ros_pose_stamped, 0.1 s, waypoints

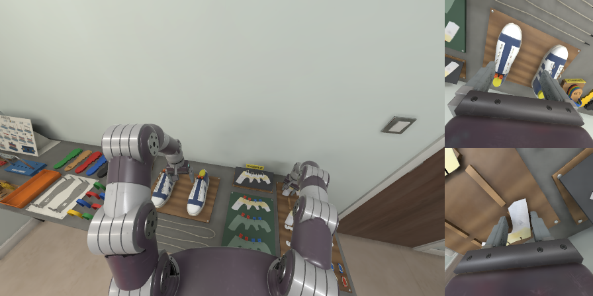R 536 -413 22, 0 0 -100, 64 77 0, 49. L 455 214 251, 0 0 -100, 0 100 0, 94. Base. Camera 26 1 885, 72 2 -69, 2 -100 0
right_pose: {position: {x: 0.5363, y: -0.4133, z: 0.0225}, orientation: {x: -0.338, y: -0.941, z: -0.001, w: 0.000}}
right_gripper: {position: 0.0488}
left_pose: {position: {x: 0.4549, y: 0.2136, z: 0.2507}, orientation: {x: 0.000, y: -1.000, z: 0.000, w: 0.001}}
left_gripper: {position: 0.0940}
base: {forward: 0.0000, left: 0.0000, turn_left: 0.000}

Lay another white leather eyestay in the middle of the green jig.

right_pose: {position: {x: 0.5364, y: -0.4130, z: 0.0172}, orientation: {x: -0.338, y: -0.941, z: 0.001, w: 0.000}}
left_pose: {position: {x: 0.4547, y: 0.2144, z: 0.2504}, orientation: {x: 0.000, y: -1.000, z: 0.000, w: 0.000}}
base: {forward: 0.0001, left: 0.0001, turn_left: 0.000}
